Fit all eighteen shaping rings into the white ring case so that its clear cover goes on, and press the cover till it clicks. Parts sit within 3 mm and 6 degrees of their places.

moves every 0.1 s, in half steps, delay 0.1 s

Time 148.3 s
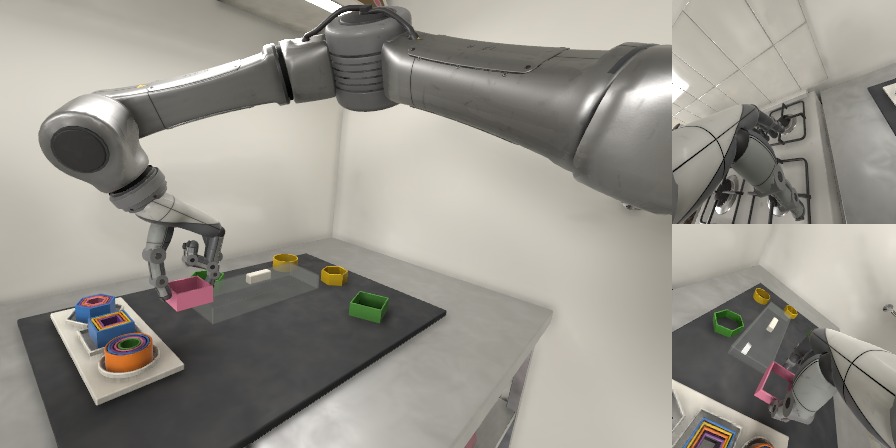C514 R448559371501600500570499571031t513517634i516581635m507548568r489547560e509479366 L413520283500600500595500470104t509510633i525388635m507387635r489387631e439499190

R415500465502494502500t500512498
R430506469t500512498
R447510477502496502500t500512498
R470512487t500512498
R489512494t500512498
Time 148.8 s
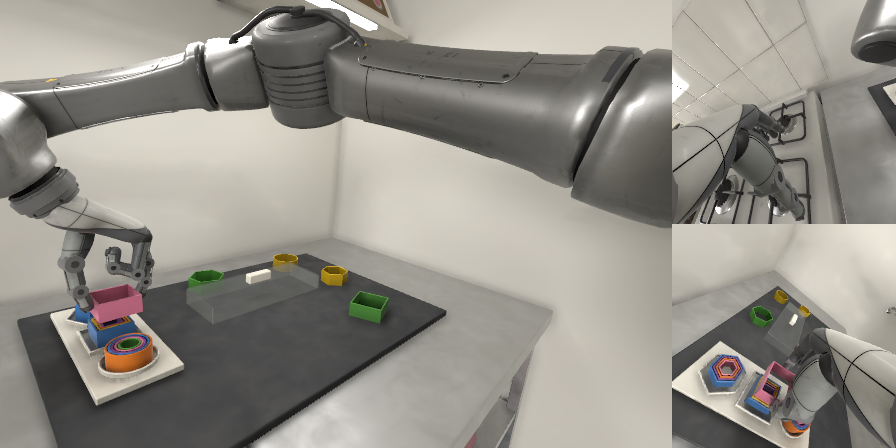C514 R431562364501600500568499573031t513517634i516581635m507548568r489547560e494485353 L413520283500600500595500470104t509510633i525388635m507387635r489387631e439499190

R498508500t500512498
R502502500t500512499i502488498
Rt500512499
Rt499512499
Rt499512498
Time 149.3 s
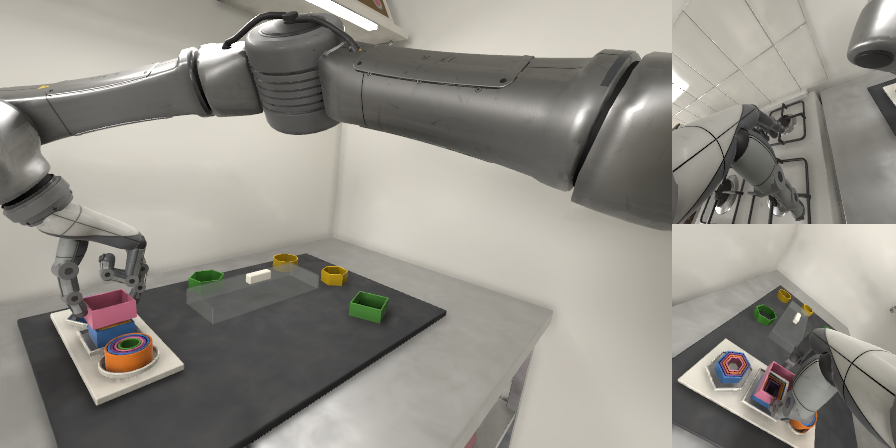C514 R430563364500600500568500574031t513517634i517581635m507548568r489547560e494486353 L413520283500600500595500470104t509510633i525388635m507387635r489387631e439499190

Rt500512498
Rt500512498
R504498499t499512498
Rt500512498
Rt500512498
Rt500512499
Rt500512499
R502498498500502502500t500512499
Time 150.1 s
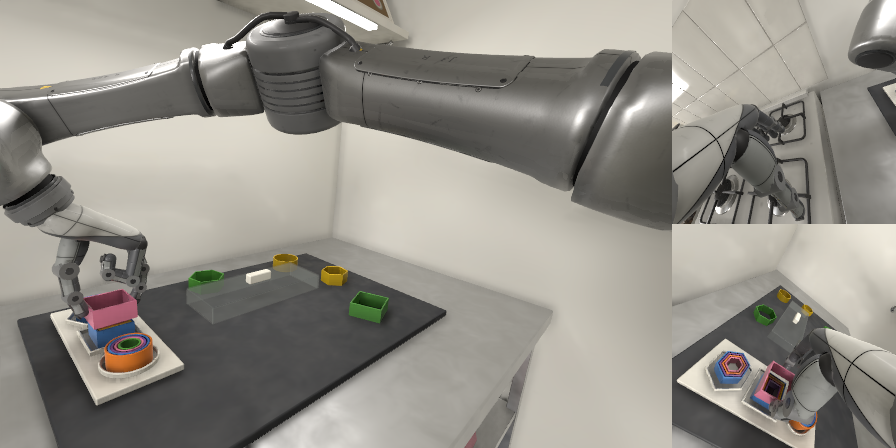C514 R430563364500600500568500574031t513517634i517581635m507548568r489547560e494486353 L413520283500600500595500470104t509510633i525388635m507387635r489387631e439499190

R505502497501504504500t500512498
R505508497504504503500t500512498
R504512499t500512498
R502516498t500512498
R502520498t500512498
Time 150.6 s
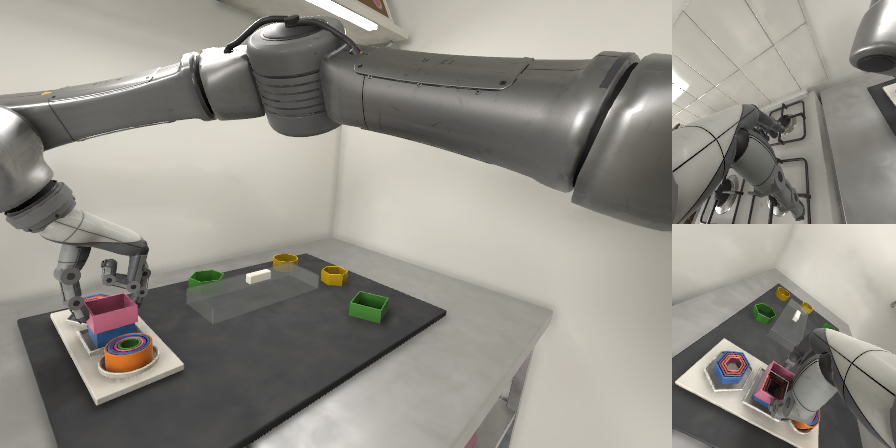C514 R431566364499600502569500572031t513517634i517581635m507548568r489547560e494488353 L413520283500600500595500470104t509510633i525388635m507387635r489387631e439499190

R503522496t500512498
R503518496t500512499
R502510498t500512499
R502502498t500512499
Rt500512498
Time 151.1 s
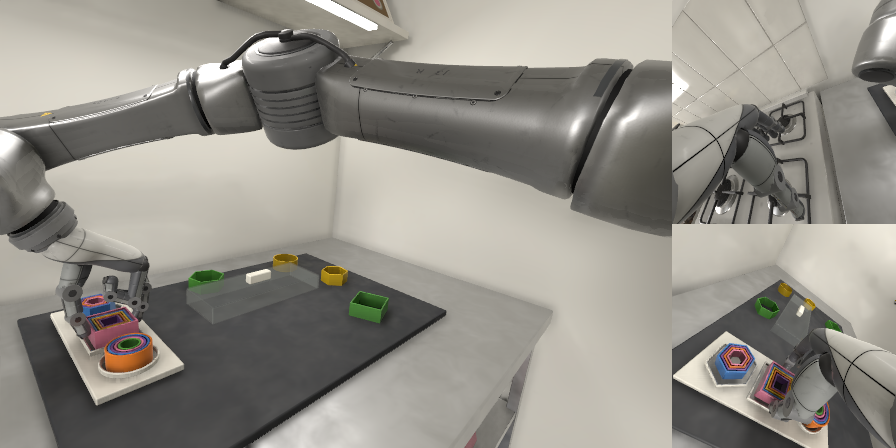C514 R431571364499600502569500572031t513517634i517581635m507548568r489547560e494490353 L413520283500600500595500470104t509510633i525388635m507387635r489387631e439499190

Rt500512498
Rt500512498
R503498496t500506499i500494499
R502500498t500500501i500499500
R502502498t500499500i500501500
hold
Rt500500499i500501500
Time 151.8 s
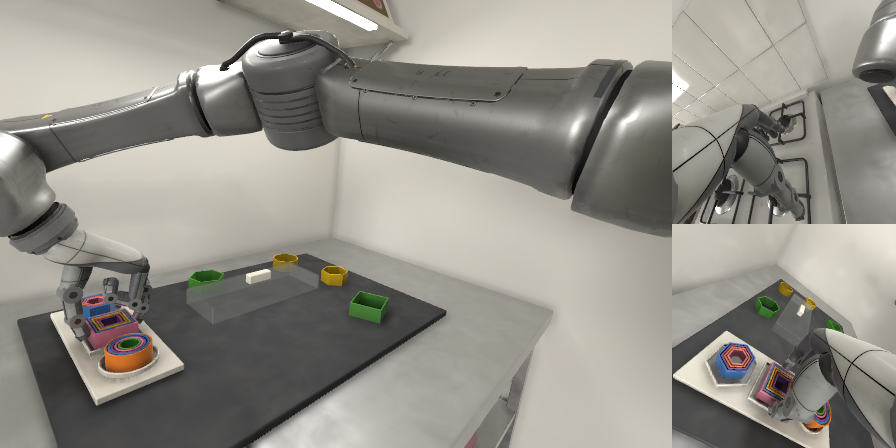C514 R431571364499600502569500572034t513515634i517582635m507548568r489547560e493490353 L413520283500600500595500470104t509510633i525388635m507387635r489387631e439499190

Rt500499500i500501500
R502490498t499495500i500506500m500500501r500500501
R502478498t499494500i500508500m500499506r500498505
R506462503t500497500m500498508r500497507
R516444511m500499508r500498507
R536442529500502500500t500501500m500500506r500499506
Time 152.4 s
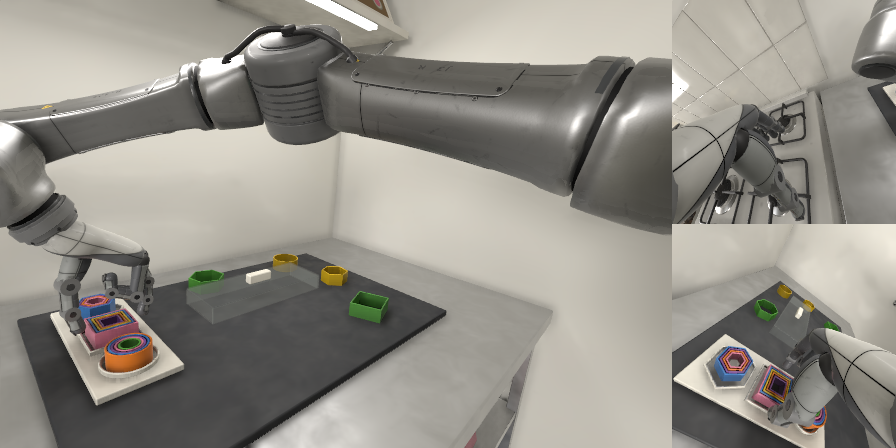C514 R431566365498600502569500572042t512510634i517590635m507547575r489544566e496486355 L413520283500600500595500470104t509510633i525388635m507387635r489387631e439499190

R558462551498504500500
R571482567498504500500m500500502
R575494572500506500500r500500501e557482547
R575498570500506498500m500500501e556488542
R575496568498504498500e558494543
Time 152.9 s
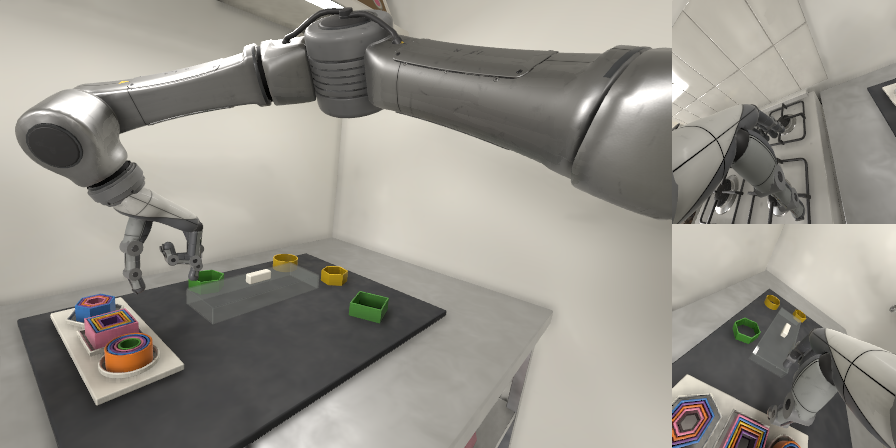C514 R446559379498600501572501570042t512511634i517590635m507547579r489543571e509479366 L413520283500600500595500470104t509510633i525388635m507387635r489387631e439499190

R575496568500504498500
R575498568500506498500
R575498568
R575498570500504500500
R577496568500506500500
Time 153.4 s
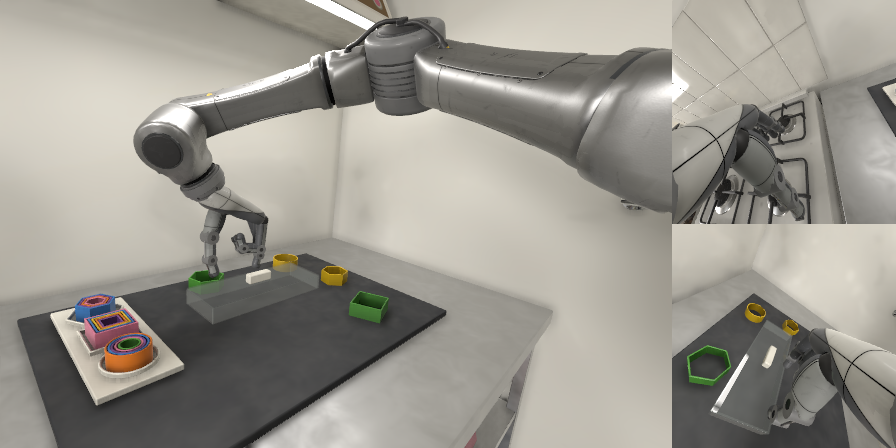C514 R466559398499600501574500567042t512511634i517590635m507547580r489543571e528477378 L413520283500600500595500470104t509510633i525388635m507387635r489387631e439499190

R575496568500506498500
R573496568500504498500
R573496568500504500500
R575498568500506500500
R577498568500506498500
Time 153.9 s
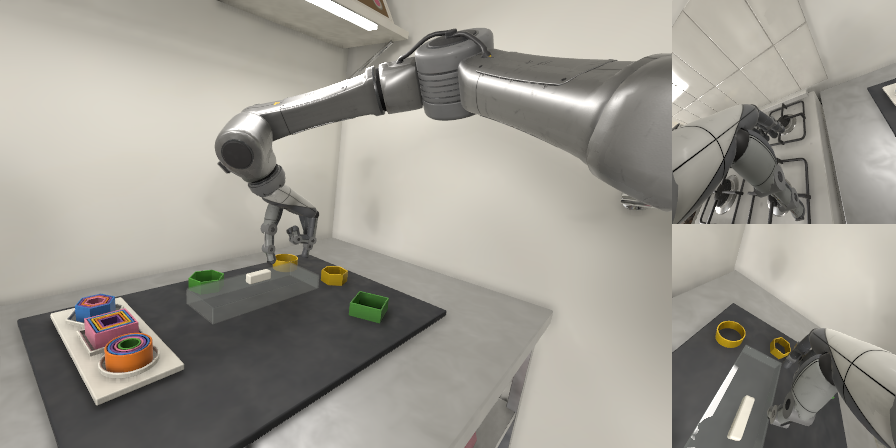C514 R487559418499600500577501563042t512511634i517590635m507547580r489543571e546477385 L413520283500600500595500470104t509510633i525388635m507387635r489387631e439499190

R574502566500504498500e539502507
R568506563502504500500
R556514550502504500500
R540526536
R523528520
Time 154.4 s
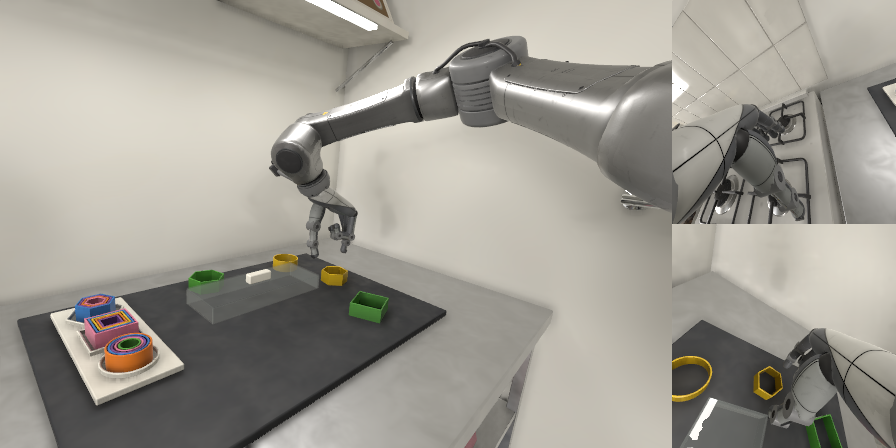C514 R506562437500600499580501560042t512511634i517590635m507547580r489543571e559479387 L413520283500600500595500470104t509510633i525388635m507387635r489387631e439499190

R511522508
R504512499
hold
hold
hold
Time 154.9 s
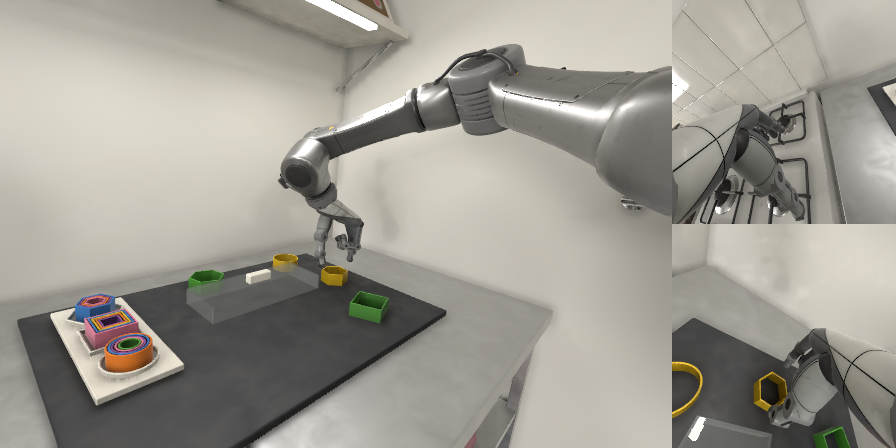C514 R508567439500600500580500560042t512511634i517590635m507547580r489543571e559480388 L413520283500600500595500470104t509510633i525388635m507387635r489387631e439499190

R503496496500502500500
hold
R500498498
hold
hold
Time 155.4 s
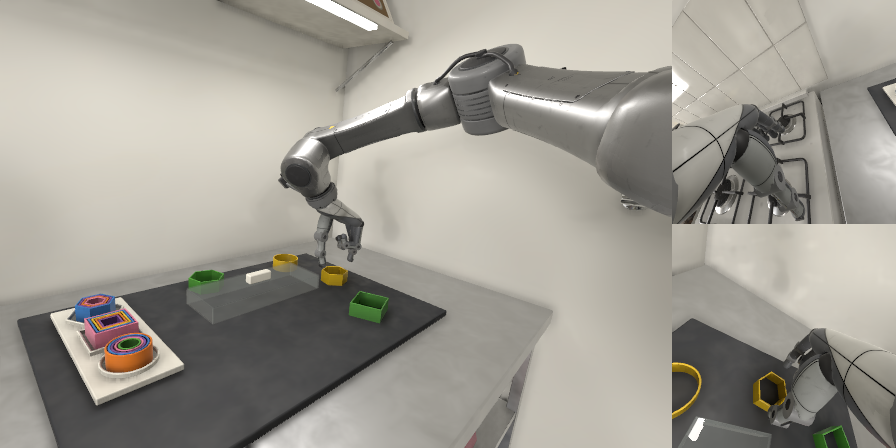C514 R509567439500600500581500559042t512511634i517590635m507547580r489543571e559480388 L413520283500600500595500470104t509510633i525388635m507387635r489387631e439499190

hold
hold
R501496496
hold
R501496496
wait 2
R503506496
R503516494
R503524496500498500500
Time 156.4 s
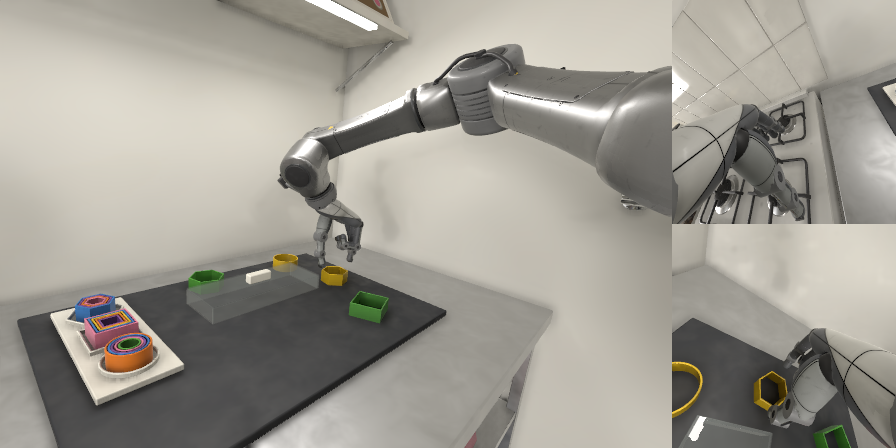C514 R508567439500600500581500559042t512511634i517590635m507547580r489543571e559480388 L413520283500600500595500470104t509510633i525388635m507387635r489387631e439499190

R503528496i499498500
R503520496t501504500i500495500
R502512498t501507500i500495500
Rt501509500i500495500
Ri500495500
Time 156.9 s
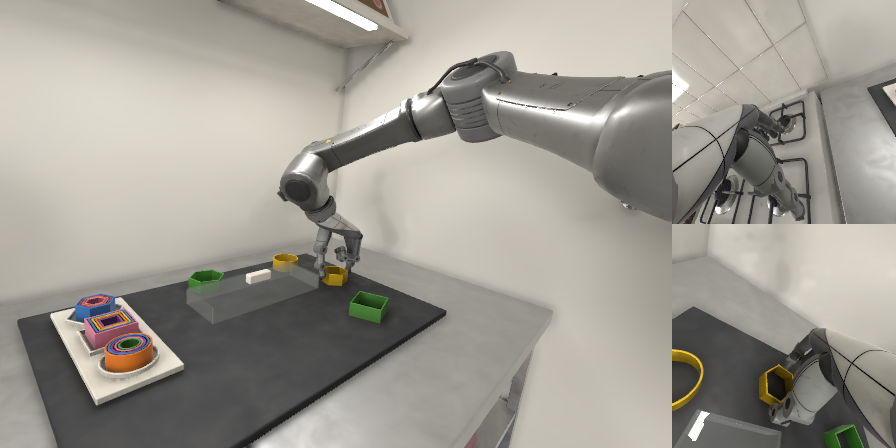C514 R509574439500600500580500560036t513515634i516586635m507547580r489543571e557483388 L413520283500600500595500470104t509510633i525388635m507387635r489387631e439499190

R501496496t500501500i500495500
R501494496t499498500i500497500
R501484496t500504499i501494499m500500498r500500498
R501468496t500510499i501491499m500500496r500500497
R493444493t501510499r500500497
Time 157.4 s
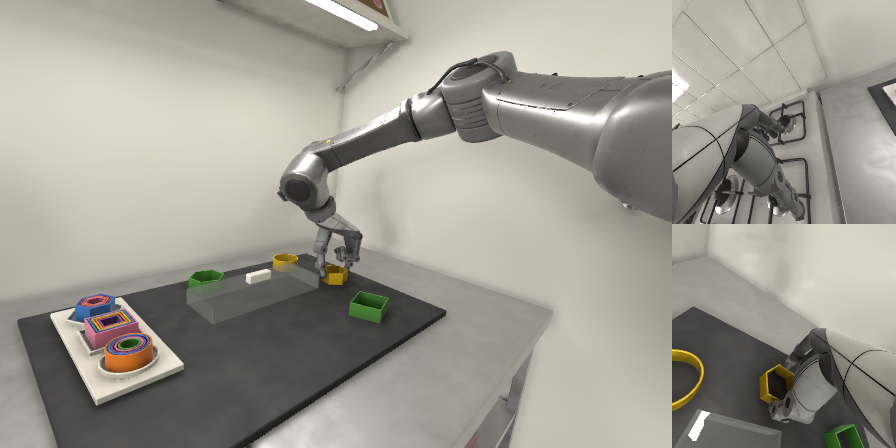C514 R508573438500600500580500560032t513517634i516582635m507547580r489543571e557482388 L413520283500600500595500470104t509510633i525388635m507387635r489387631e439499190

R482426485500496500500t501512499i501489499m500500497r500500497
R459430466500490500500t501512499m500500497r500500497
R435448452500486500500t501512498i501488498m500500497r500500497e459478489
R419472443500482498500t501512499m500500497r500501497
R413488440500480498500t501511499m500500497r500501497
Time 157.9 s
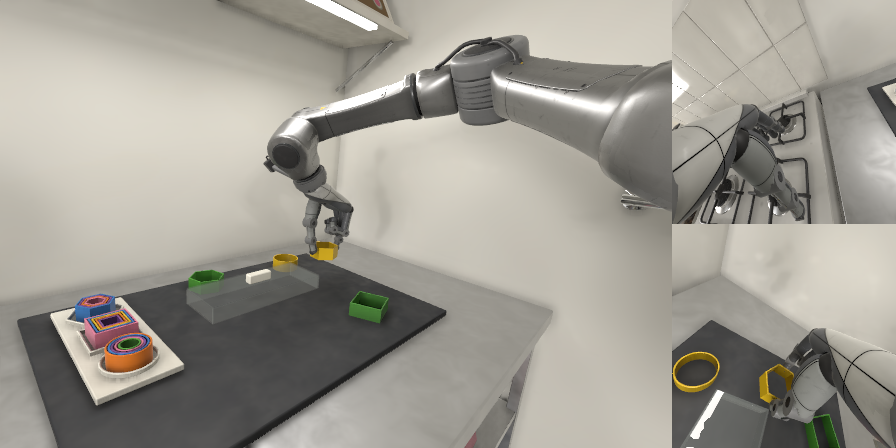C514 R497556431499600500575501566030t513518634i517582636m507547573r489543565e553475386 L413520283500600500595500470104t509510633i525388635m507387635r489387631e439499190

R413498438500480500500t501511498m500500497r500501497
R413498438500480500500t501512498m500500497
R414496436500480500500t501512498m500501497r500501498
R414496436500480502500
R413498438500480502500
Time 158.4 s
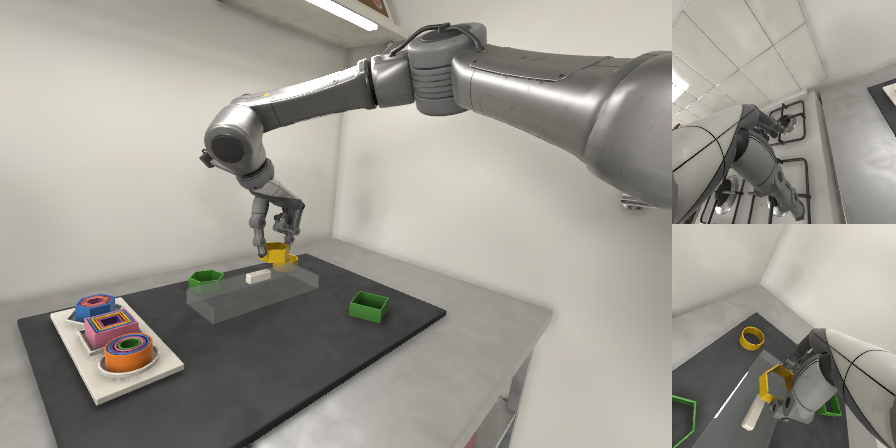C514 R473556414501600500561500579031t513518634i517581635m507548568r489545561e536476381 L413520283500600500595500470104t509510633i525388635m507387635r489387631e439499190

R413498438500480500500
R415498438500480500500
R413498438502480502500t501512498m500501500r500501499e426508461
R413498438502480502500e424510456
R413496438500480502500e427512453
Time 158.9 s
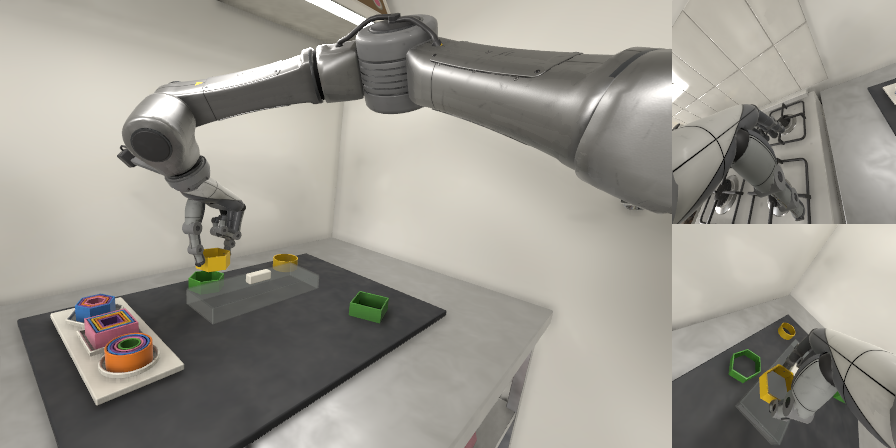C514 R451556400501600500546500589031t513518634i517581635m507548568r489546560e521477374 L413520283500600500595500470104t509510633i525388635m507387635r489387631e439499190

R413496438500480502500
R415498438502480502500
R419502441502482502500
R424506446500484502500
R441516455500486502500
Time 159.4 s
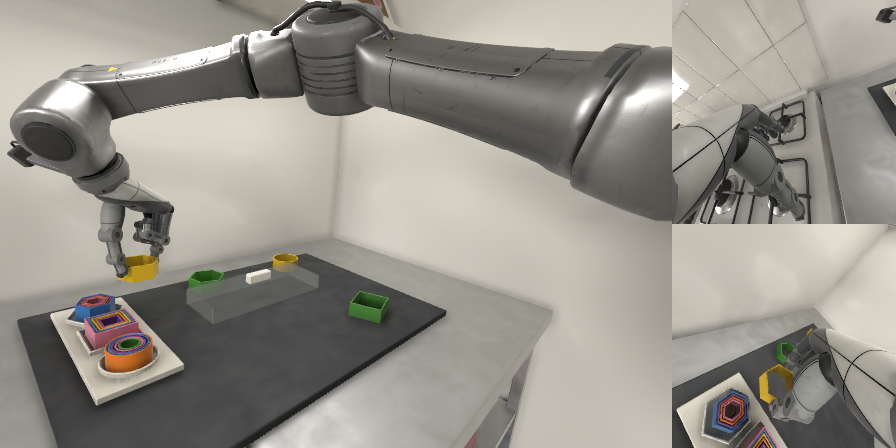C514 R426557383500600500530500596031t513518634i517581635m507549568r489546560e503480361 L413520283500600500595500470104t509510633i525388635m507387635r489387631e439499190

R459524468502490502500
R480524484502494502500
R495518493
R502508498
hold
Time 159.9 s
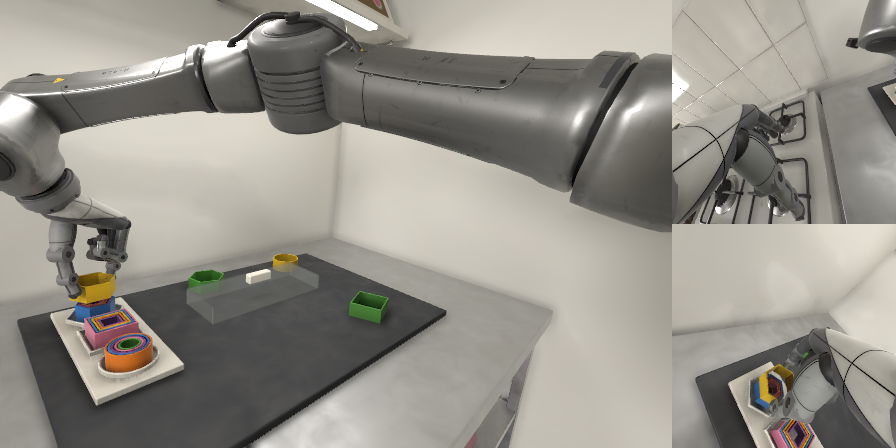C514 R416563376500600500522500598031t513518634i517581635m507549568r489546560e495486353 L413520283500600500595500470104t509510633i525388635m507387635r489387631e439499190

R502498498
hold
hold
hold
R504496499
hold
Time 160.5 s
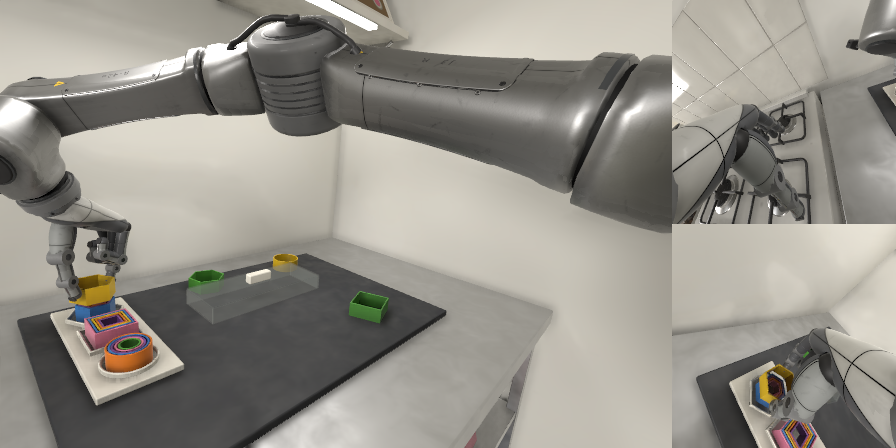C514 R416563376500600500522500598031t513518634i517581635m507549568r489546560e495486353 L413520283500600500595500470104t509510633i525388635m507387635r489387631e439499190

R504498499
hold
hold
hold
R503500496
R505504497500502500500
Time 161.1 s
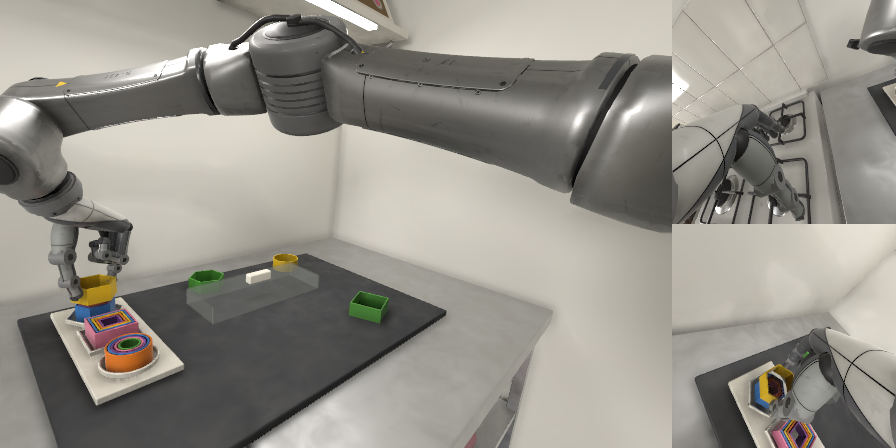C514 R416563377500600500522500598031t513518634i517581635m507549568r489546560e495486354 L413520283500600500595500470104t509510633i525388635m507387635r489387631e439499190

R505510497
R503514496
R500518498
R502522498500500502500
R502520498
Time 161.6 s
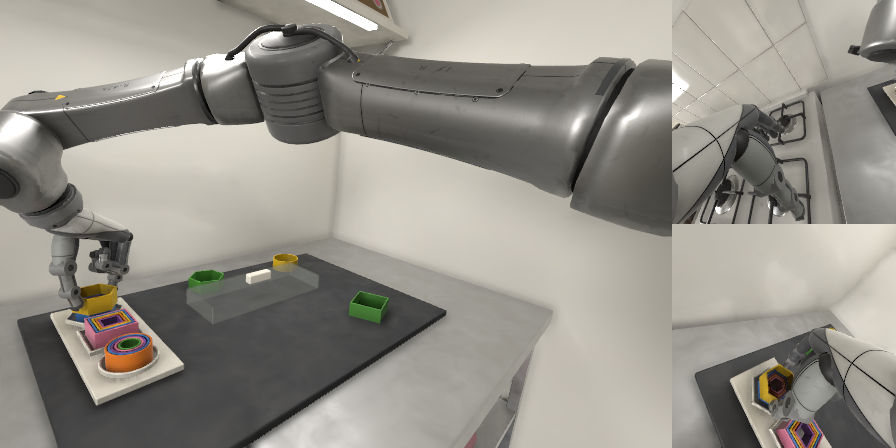C514 R416568376500600500523500597031t513518634i517581635m507549568r489546560e494488353 L413520283500600500595500470104t509510633i525388635m507387635r489387631e439499190

R502514498
hold
hold
hold
hold
R502500498t501509499i500492499
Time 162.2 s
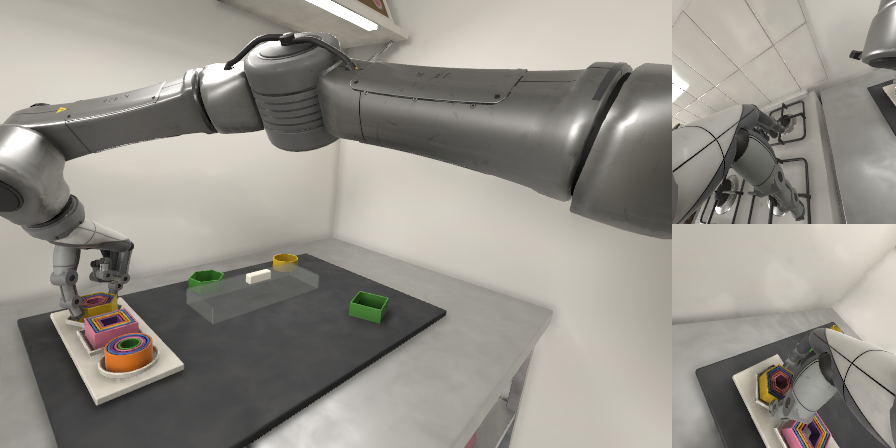C514 R416571376499600500523501597031t513518634i517581635m507549568r489546560e494490354 L413520283500600500595500470104t509510633i525388635m507387635r489387631e439499190

Rt501503500i500497500
R502500498t500499500i501500500
Ri501500500
R503498496t500499500i500501500
R503496496
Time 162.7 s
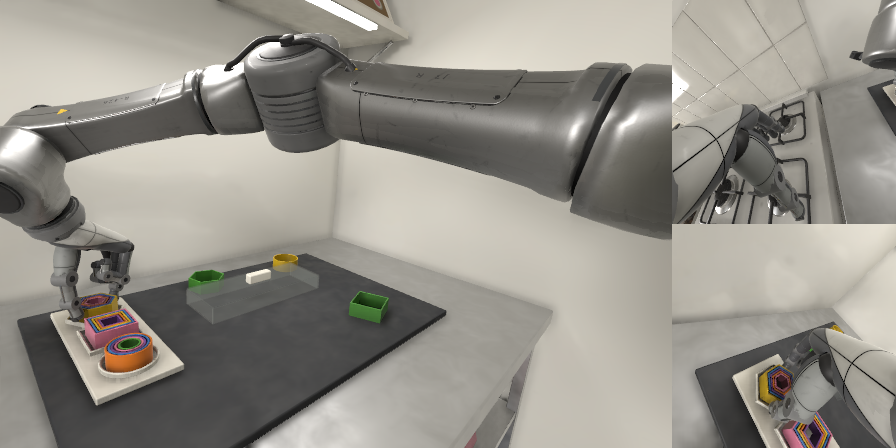C514 R416571377499600500523501597034t513516634i517583636m507549568r489546560e494491354 L413520283500600500595500470104t509510633i525388635m507387635r489387631e439499190

R502484498t500497500i500503500
R506470501t499494500i500507500m500499504r500499503
R519460520500504500500m500498507r500499505
R534460540500510500500t500501500i499501500m500498508r500499506
R548474563500512500500t500499500i500502500m500500506r500499506
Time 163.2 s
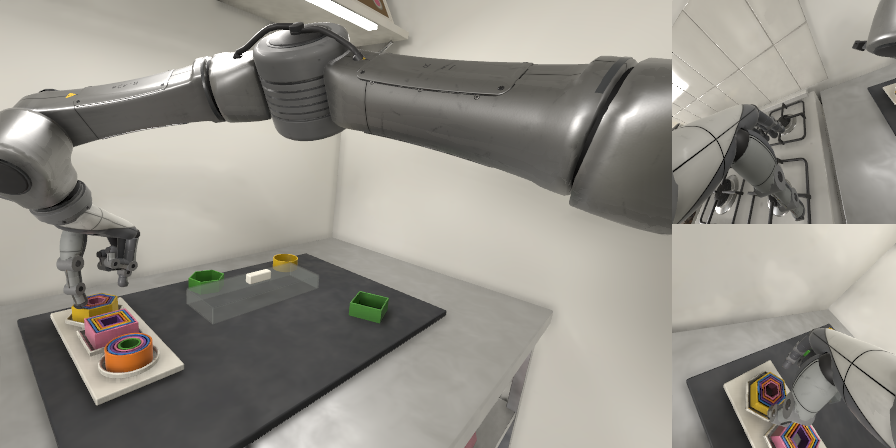C514 R419565380499600500525500597042t512511634i517590636m507547573r489545564e496488355 L413520283500600500595500470104t509510633i525388635m507387635r489387631e439499190

R559490581500514498500t500497500i500504500m500500505r500499505
R566498589500516498500r500499504
R564498586500518498500r500499503
R563498582500518498500
R559502577500516500500
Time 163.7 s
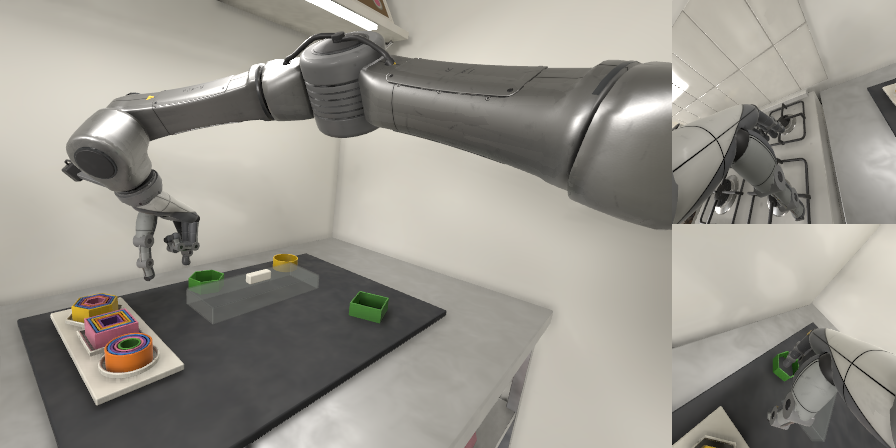C514 R436563405500600500541500591045t512509634i516593636m507547580r489543571e509486368 L413520283500600500595500470104t509510633i525388635m507387635r489387631e439499190

R548508563500512500500
R536514547502508500500
R522516524502506500500
R511514508
hold
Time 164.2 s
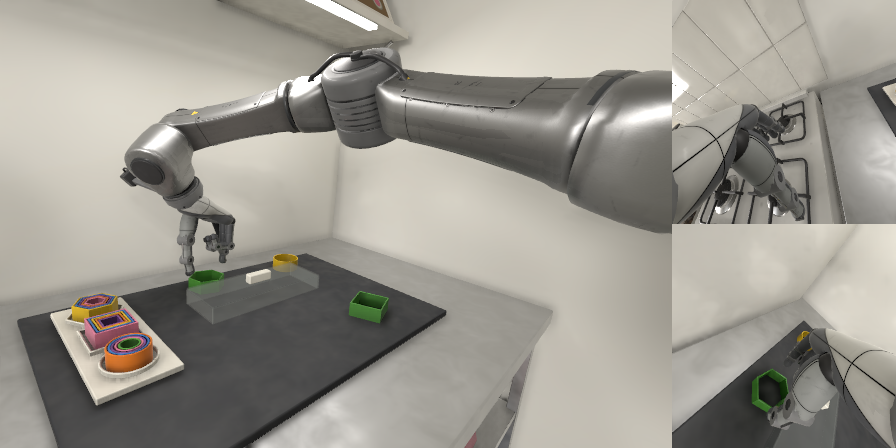C514 R444567416500600500547500588046t512509634i516593636m507547580r489543571e513489372 L413520283500600500595500470104t509510633i525388635m507387635r489387631e439499190

R502500498
hold
hold
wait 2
R501496494
hold
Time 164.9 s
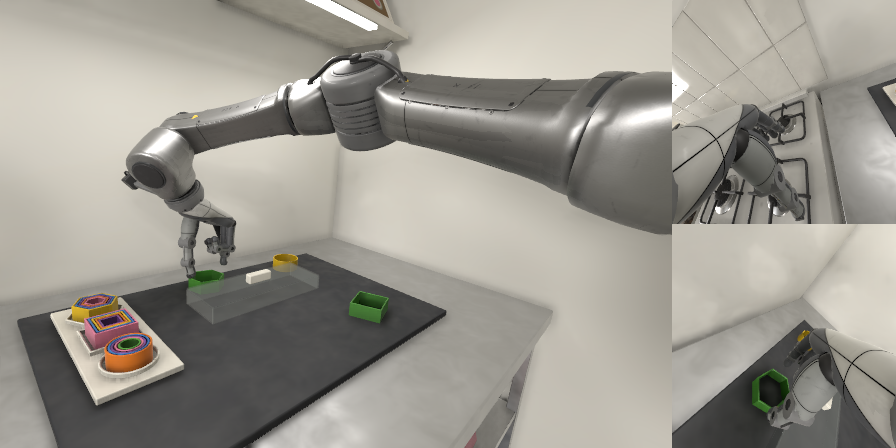C514 R444568417500600500547500588046t512509634i516593636m507547580r489543571e513489372 L413520283500600500595500470104t509510633i525388635m507387635r489387631e439499190

R501496496
hold
hold
R503506496
R505514497
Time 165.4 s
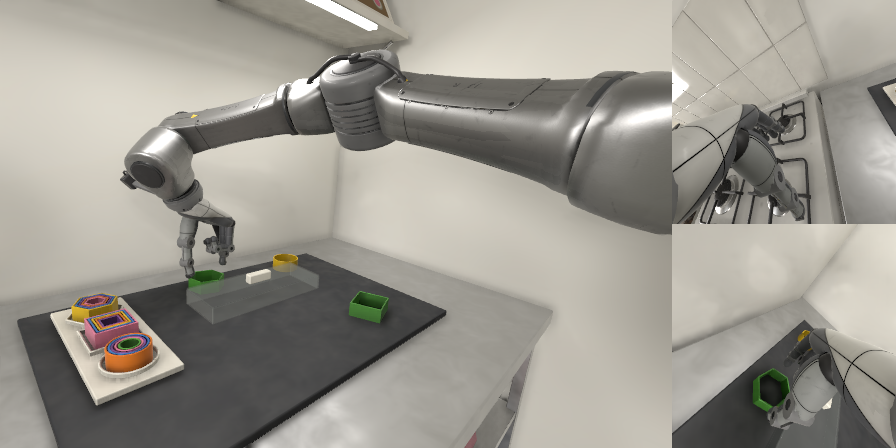C514 R444568416500600500547500588046t512509634i516593636m507547580r489543571e513489372 L413520283500600500595500470104t509510633i525388635m507387635r489387631e439499190

R505520497
R503522496t500501500i500499500
R503518496t501504500i500496500
R502510498500500498500t501507500i500492500
Rt501504500i500496500
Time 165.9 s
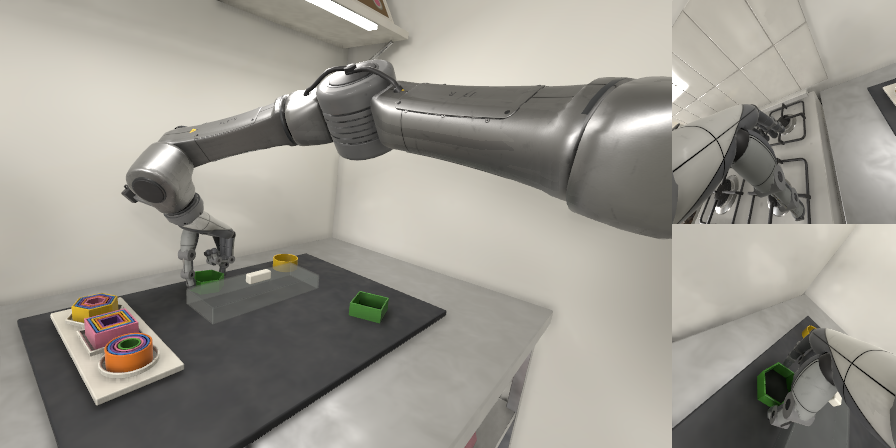C514 R445574416500600500547500588042t512511634i517591636m507547580r489543571e512492372 L413520283500600500595500470104t509510633i525388635m507387635r489387631e439499190

Rt501503500i500496500
Rt500499500i500499500
Rt500503500i500494499m500500499r500500499
R503486496t500508500i500491499m500500497r500500497
R501472494t501511499i501490499m500500496
R496454487500498500500t500511499r500500497
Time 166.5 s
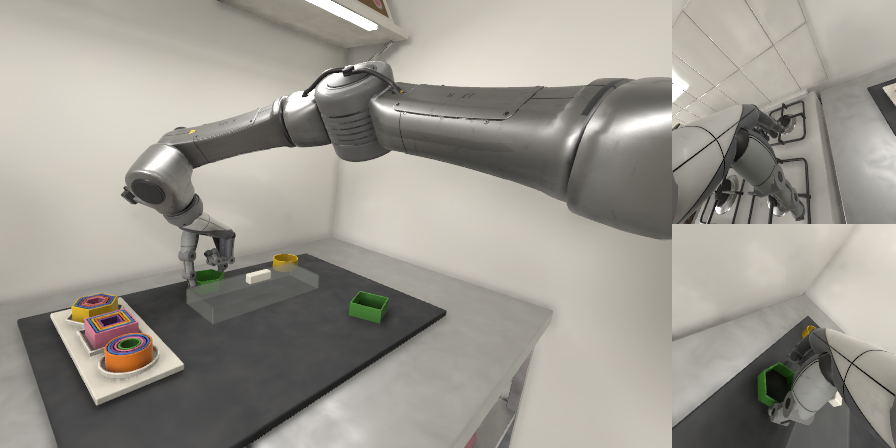C514 R445573416501600500547500588036t513514634i516585635m507547577r489543569e512491372 L413520283500600500595500470104t509510633i525388635m507387635r489387631e439499190

R488440478500496500500t501512499i501489499m500500497r500500497
R471444454500492500500t500512499m500500497r500500497
R457460434500488500500t500511499m500500497r500500497
R449480422500486500500t501512499m500500497r500501497
R445492419500484500500t501512499m500500497r500501497
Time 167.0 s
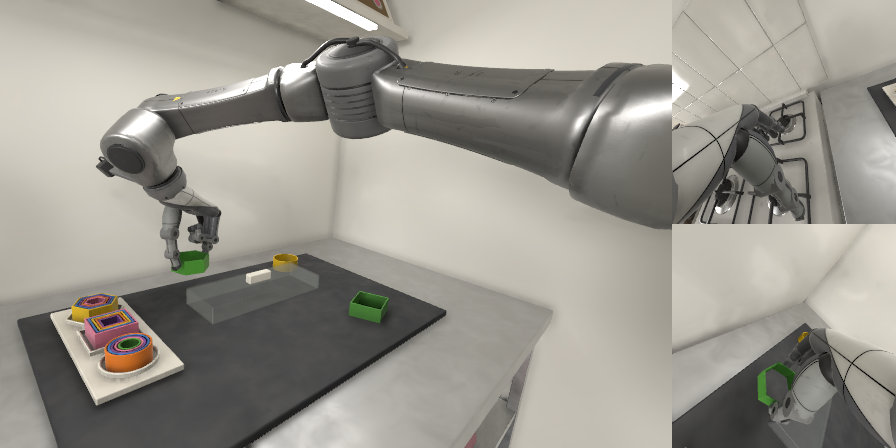C514 R438561407500600500542500591035t513515634i517585635m507547573r489543565e510485369 L413520283500600500595500470104t509510633i525388635m507387635r489387631e439499190

R447498420500484500500t501512499m500500497r500501497e453500457
R447498422500484500500t501512499m500501497r500501498
R450498424500486502500t501512499
R455500431500488502500t501512499m500501499r500502499
R465502445500490500500t500512499
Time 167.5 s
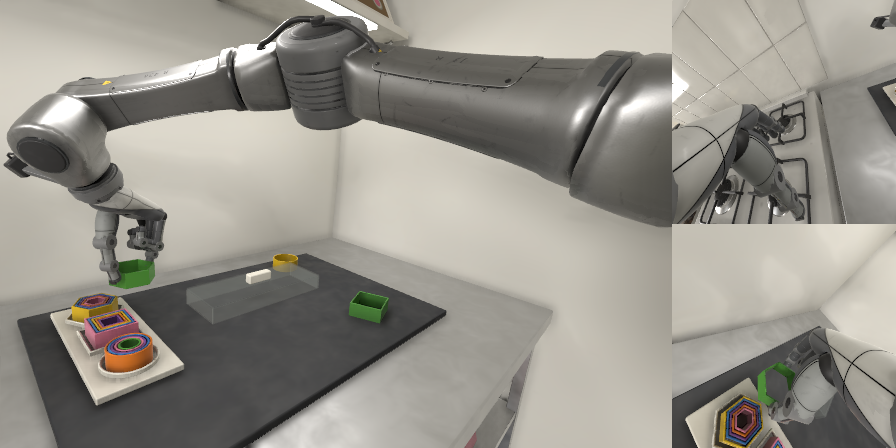C514 R423561386500600500528500596036t513515634i517585635m507548568r489545561e500484359 L413520283500600500595500470104t509510633i525388635m507387635r489387631e439499190

R473504457500492500500t500511499
R484508473500494502500t500511499
R495508485t500512499
R501504494t500512499
Rt500512499
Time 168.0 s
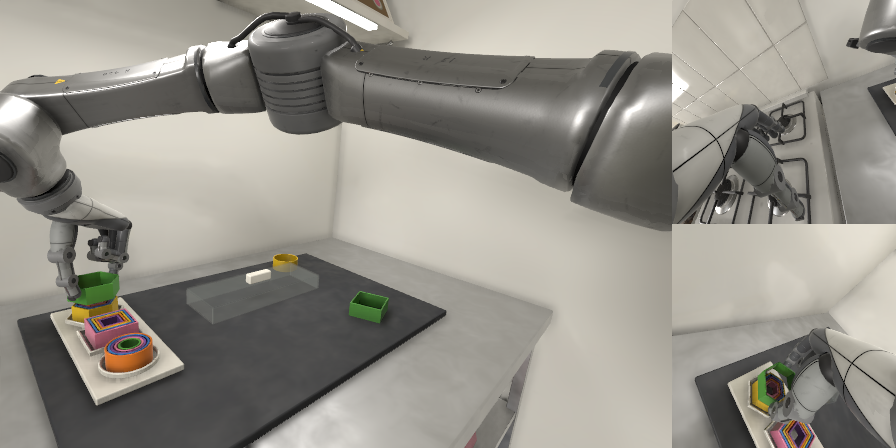C514 R416563376500600500522500598036t513515634i517585635m507548568r489547560e495486353 L413520283500600500595500470104t509510633i525388635m507387635r489387631e439499190

R502498498t500511499
Rt500511499
Rt500511499
R504502499498500500500t500511499
R506506499t500512499
R504510499t500512499
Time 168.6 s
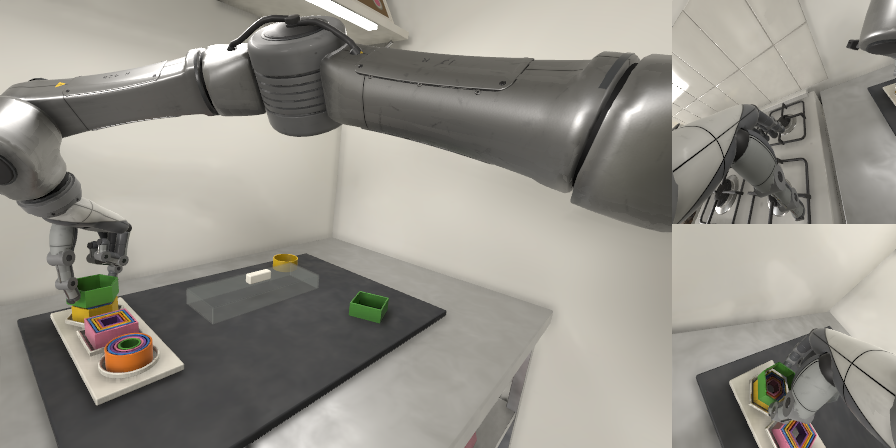C514 R416564376500600499522501598036t513515634i517585635m507548568r489547560e495487354 L413520283500600500595500470104t509510633i525388635m507387635r489387631e439499190

R502512498t500511499
R502518498t500511499
R502522498500502502500t500511499
R502520498t500511499
R502514498500500500500t500511499
